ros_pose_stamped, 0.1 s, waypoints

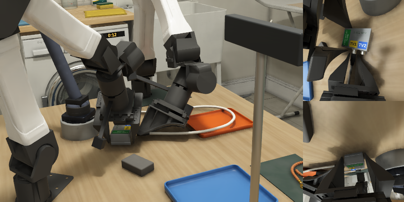R 133 -37 816, -11 48 -87, -98 -22 0, 60. L 170 9 820, -33 -56 -76, -21 83 -51, 21. Camera 517 -838 1254, -32 87 -36, 94 33 -5
right_pose: {position: {x: 0.1331, y: -0.0374, z: 0.8159}, orientation: {x: -0.755, y: 0.603, z: 0.198, w: 0.161}}
right_gripper: {position: 0.0604}
left_pose: {position: {x: 0.1704, y: 0.0086, z: 0.8203}, orientation: {x: 0.056, y: -0.938, z: 0.285, w: 0.191}}
left_gripper: {position: 0.0207}

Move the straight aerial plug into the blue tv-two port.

right_pose: {position: {x: 0.1330, y: -0.0383, z: 0.8156}, orientation: {x: -0.765, y: 0.611, z: 0.157, w: 0.129}}
left_pose: {position: {x: 0.1697, y: 0.0095, z: 0.8190}, orientation: {x: 0.046, y: -0.926, z: 0.323, w: 0.191}}
left_gripper: {position: 0.0212}
